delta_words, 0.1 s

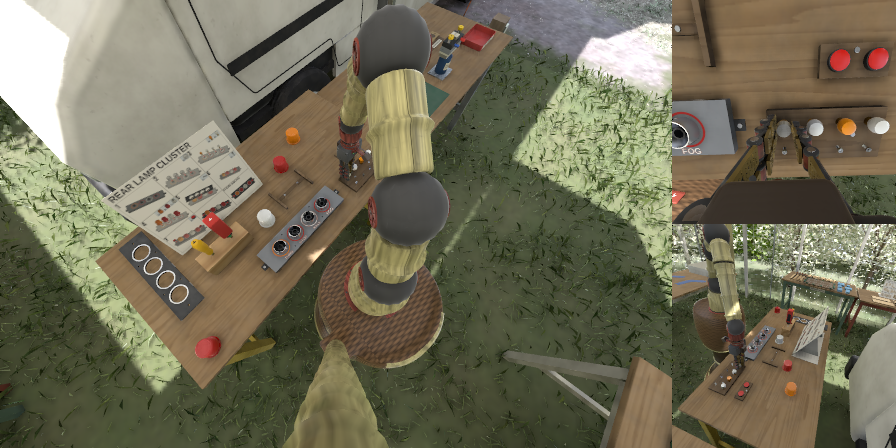R 50 846 595, 0 100 0, 63 0 78, 23. Base. Camera 895, 0 92 39, 100 0 0

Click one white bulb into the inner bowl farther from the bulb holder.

R up 7 away 1 close 23 B500500500
